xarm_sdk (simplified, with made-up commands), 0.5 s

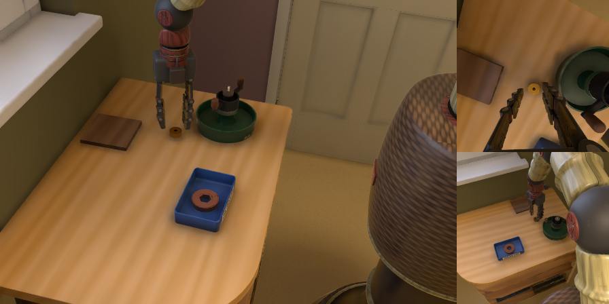R 680 -93 769, 0 0 -100, -87 -49 0, 45. Base. Camera 349 854 1479, 15 -76 -63, -97 -25 7
arm.set_servo_cartesian([680.2, -93.3, 768.6, 179.9, 0.0, -60.7])
arm.set_gripper_position(290)
base.move(0.0, 0.0, 0.0)

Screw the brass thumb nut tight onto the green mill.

arm.set_servo_cartesian([678.0, -94.1, 739.8, 179.8, 0.1, -60.7])
arm.set_gripper_position(142)
base.move(0.2, 0.0, 0.0)
